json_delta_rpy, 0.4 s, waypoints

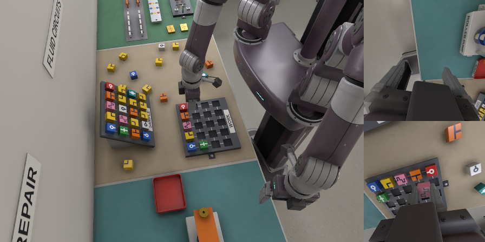R 356 -47 82, 0 -1 -100, -27 -96 1, 29. L 266 400 167, -1 -1 -100, 91 -42 0, 94. Base. Camera 572 498 868, -17 -52 -84, -94 34 -2

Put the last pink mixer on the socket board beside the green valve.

{"right": {"position": {"x": 1.3, "y": 97.3, "z": -8.8}, "rotation": {"roll": 0.6, "pitch": -0.2, "yaw": 4.7}, "grip": 0.00}, "left": {"position": {"x": 0.1, "y": -0.6, "z": 0.2}, "rotation": {"roll": -0.1, "pitch": 0.0, "yaw": 0.0}}, "base": {"forward": -0.1, "left": 0.5, "turn_left": 0.0}}
